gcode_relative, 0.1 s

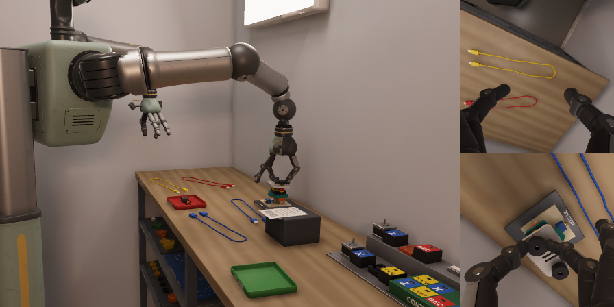R 657 -293 108, 0 0 -100, -55 83 0, 19, tips 0 -20 144, 23 79 145, 0 17 146, -23 89 140. L 501 301 211, 0 0 -100, -1 100 0, 70, tips 0 44 145, 23 -102 129, 0 -43 147, -23 -103 129. Base. Camera -401 -1272 431, 64 75 -16, 76 -64 2

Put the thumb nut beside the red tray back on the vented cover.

T1 G91 G1 X0.0 Y0.0 Z0.0 A0.1 B0.0 C-11.6 S4.3
T2 G91 G1 X0.0 Y0.0 Z0.0 A0.0 B0.0 C0.0 S70.2
